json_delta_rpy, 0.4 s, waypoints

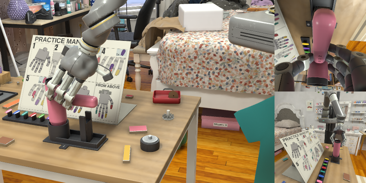R 384 603 153, 40 30 -87, -62 79 -2, 25, tips 0 -27 175, 30 22 176, 0 21 176, -30 31 179. Base. Camera -633 968 558, 80 -49 -35, -53 -85 -2

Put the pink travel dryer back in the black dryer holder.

{"arm": {"position": {"x": 0.4, "y": -0.9, "z": -5.5}, "rotation": {"roll": 0.2, "pitch": -0.1, "yaw": -0.1}, "grip": 0.07, "thumb": {"thumb_x": 0.0, "thumb_y": 18.5, "thumb_z": -7.1}, "index": {"index_x": 0.0, "index_y": -8.0, "index_z": -2.6}, "middle": {"middle_x": 0.0, "middle_y": -6.4, "middle_z": -1.6}, "ring": {"ring_x": 0.0, "ring_y": -18.5, "ring_z": -5.7}}}
